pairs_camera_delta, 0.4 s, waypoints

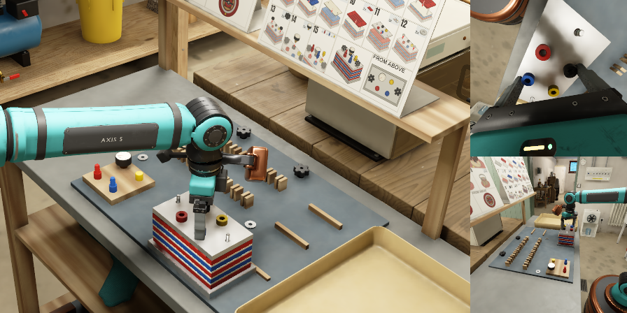R -66 123 1609, -5 83 56, 8 -56 83, 104. Base. Camera 1146, 5 -82 -56

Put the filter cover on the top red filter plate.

position x=+0 y=+1 z=+0 rotation rx=+0.0 ry=+0.0 rz=+0.0 grip=+6 | base forward=+0 left=+0 turn_left=+0.0
